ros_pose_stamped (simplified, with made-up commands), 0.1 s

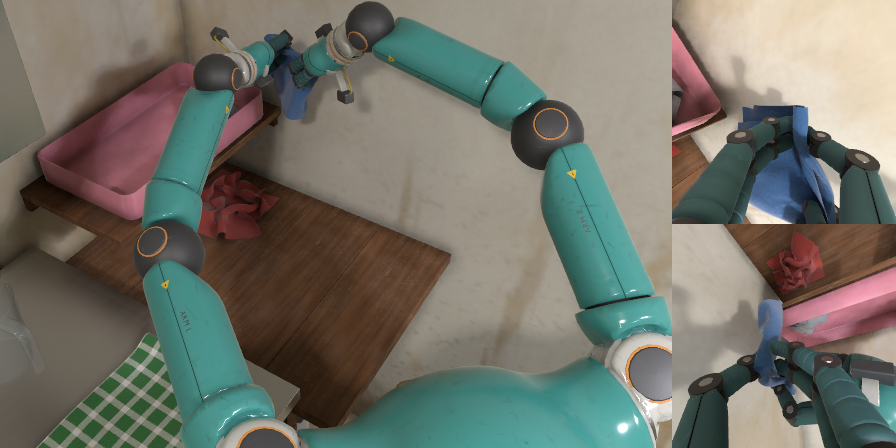R 732 12 1224, 67 28 -69, -33 94 7, 0, tips 0 -24 144, 12 -7 143, -12 -6 144. L 813 39 1228, 77 -55 -32, -14 -64 75, 2, tips 0 24 144, 12 5 144, -12 5 144. Base. Camera -285 261 1848, 70 -22 -68, -29 -96 2
right_pose: {position: {x: 0.7324, y: 0.0118, z: 1.2245}, orientation: {x: -0.138, y: 0.909, z: 0.098, w: 0.381}}
right_gripper: {position: 0.0004}
right_thumb: {thumb_x: 0.0000, thumb_y: -0.0237, thumb_z: 0.1441}
right_index: {index_x: 0.0115, index_y: -0.0065, index_z: 0.1427}
right_middle: {middle_x: -0.0115, middle_y: -0.0060, middle_z: 0.1439}
left_pose: {position: {x: 0.8127, y: 0.0389, z: 1.2284}, orientation: {x: 0.805, y: 0.121, z: 0.416, w: 0.406}}
left_gripper: {position: 0.0022}
left_thumb: {thumb_x: 0.0000, thumb_y: 0.0244, thumb_z: 0.1444}
left_index: {index_x: 0.0115, index_y: 0.0050, index_z: 0.1443}
left_middle: {middle_x: -0.0115, middle_y: 0.0054, middle_z: 0.1439}
base: {forward: 0.0000, left: 0.0000, turn_left: 0.000}

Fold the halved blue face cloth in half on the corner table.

right_pose: {position: {x: 0.7321, y: 0.0119, z: 1.2244}, orientation: {x: -0.139, y: 0.909, z: 0.097, w: 0.382}}
right_gripper: {position: 0.0000}
right_thumb: {thumb_x: 0.0000, thumb_y: -0.0149, thumb_z: 0.1410}
right_index: {index_x: 0.0115, index_y: -0.0107, index_z: 0.1405}
right_middle: {middle_x: -0.0115, middle_y: -0.0106, middle_z: 0.1408}
left_pose: {position: {x: 0.8127, y: 0.0389, z: 1.2274}, orientation: {x: 0.805, y: 0.121, z: 0.416, w: 0.406}}
left_gripper: {position: 0.0000}
left_thumb: {thumb_x: 0.0000, thumb_y: 0.0130, thumb_z: 0.1406}
left_index: {index_x: 0.0115, index_y: 0.0111, index_z: 0.1413}
left_middle: {middle_x: -0.0115, middle_y: 0.0109, middle_z: 0.1408}
base: {forward: 0.0002, left: 0.0000, turn_left: 0.000}
